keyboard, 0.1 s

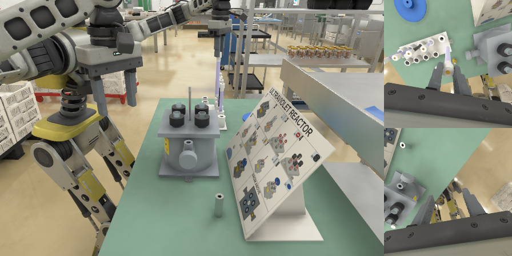R -152 192 480, 0 100 0, -67 0 -74, 58. L 106 182 1003, 0 100 0, -52 0 -85, 21. Base. Camera 523, 0 45 89, 100 -1 0

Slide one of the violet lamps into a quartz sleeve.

L> a18 r14 s14 q1 x21
